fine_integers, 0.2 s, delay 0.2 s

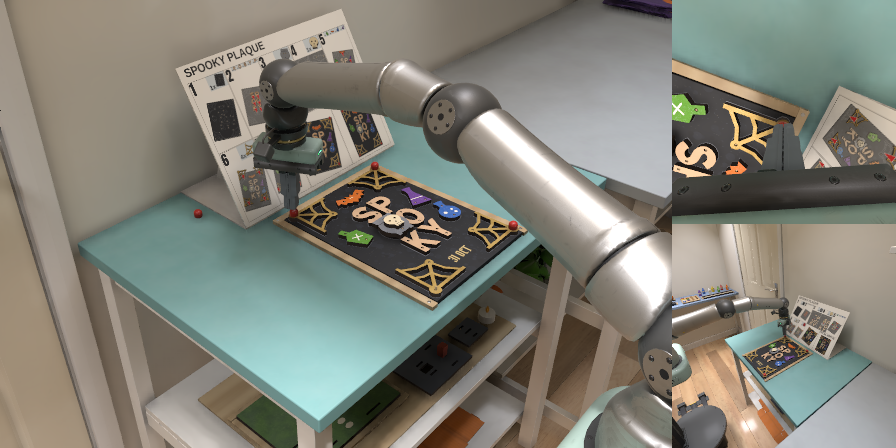R 753 -140 849, 0 -1 -100, 90 44 0, 0. Base. Camera -43 602 1537, 56 -61 -56, -74 -67 -1
75280,-14011,84935,16580,26604,-157,0,0,0,0

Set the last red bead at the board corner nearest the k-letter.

77099,-7223,86241,13488,25647,-1839,2500,1,-8,2
